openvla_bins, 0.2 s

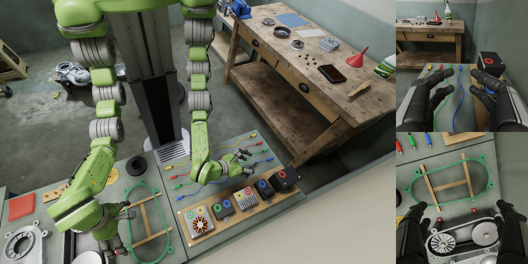R -256 317 586, 5 60 80, 17 79 -59, 126, tips 18 -74 147, 18 74 147, -18 74 147, -18 -74 147. L 222 127 760, 83 -6 56, 39 77 -50, 30, tips 18 23 147, 18 -23 146, -18 -23 146, -18 23 146. Base. Camera 830, 3 -56 -83

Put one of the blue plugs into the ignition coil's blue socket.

128 127 128 128 128 128 255 128 128 128 128 128 128 128 128 128 128 128 128 129 128 129 128 128 128 61 128 128 128 128 128 128 128 128 128 128 128 128 128 128 128
